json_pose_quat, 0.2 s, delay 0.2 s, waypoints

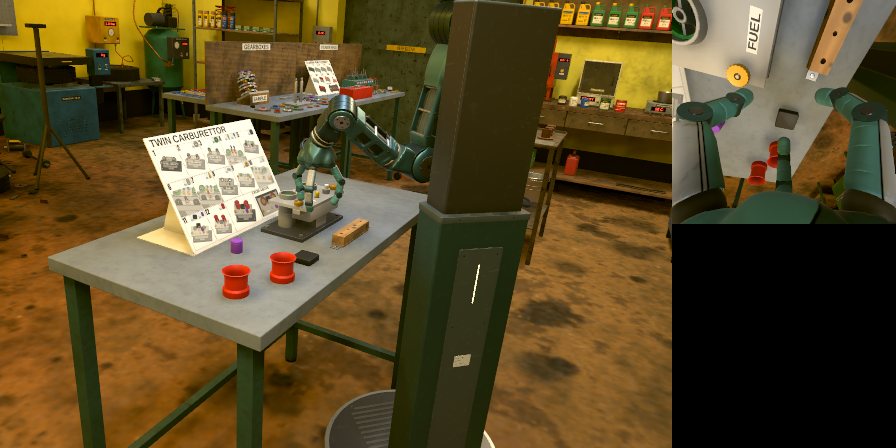R 104 321 128, 1 -1 -100, -87 -50 0, 81, tips 0 -49 153, 43 25 153, -42 24 152. Base. Camera -1129 691 545, 89 -31 -35, -30 -95 7
{"arm": {"position": [0.104, 0.321, 0.128], "rotation": [0.002, 0.866, -0.500, 0.004], "gripper": 0.081, "thumb": [0.000, -0.049, 0.153], "index": [0.043, 0.025, 0.153], "middle": [-0.042, 0.024, 0.152]}, "base": [0.000, 0.000, 0.000]}

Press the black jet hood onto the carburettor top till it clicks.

{"arm": {"position": [0.064, 0.340, 0.092], "rotation": [0.002, 0.896, -0.445, -0.001], "gripper": 0.082, "middle": [-0.043, 0.024, 0.152]}}
